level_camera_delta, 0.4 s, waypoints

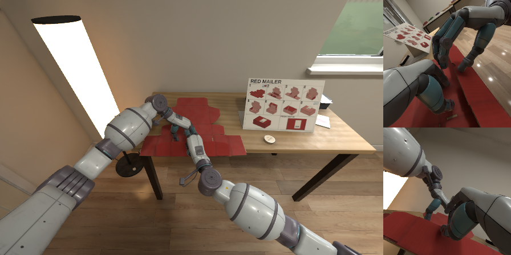R -21 550 502, -29 53 80, -3 -84 54, 37, tips 22 33 152, 30 90 155, 6 90 155. L -50 609 568, 0 100 -2, -100 0 -9, 42, tips 21 -27 153, 30 -89 155, 6 -90 154. Base. Head 0 43. Camera 1413, 0 68 73, 100 0 0

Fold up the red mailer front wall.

R506496478489499498527t499479501i500509500m500509500 L499511500500500502508t501504500i500494500m500497501 B500500500 E500500
